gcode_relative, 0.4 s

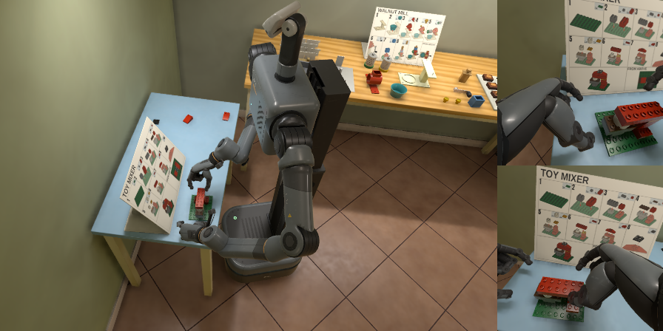R 355 38 116, 13 43 -89, 90 -44 -8, 28, tips 17 15 123, 26 77 125, 6 43 71, -13 40 63. L 402 185 65, -16 -62 -76, -99 12 12, 45, tips 17 -4 122, 27 -88 123, 6 -44 75, -13 -40 67. Base. Camera 400 868 1328, -18 -59 -79, -98 20 7

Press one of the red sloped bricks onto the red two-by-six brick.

T1 G91 G1 X0.1 Y-93.6 Z6.6 A1.8 B-0.6 C-5.1 S29.3
T1 M100 (middle) 0.0 0.0 1.2
T1 M100 (ring) 0.2 0.2 1.8
T2 G91 G1 X0.0 Y0.0 Z0.0 A0.0 B0.0 C0.0 S45.4
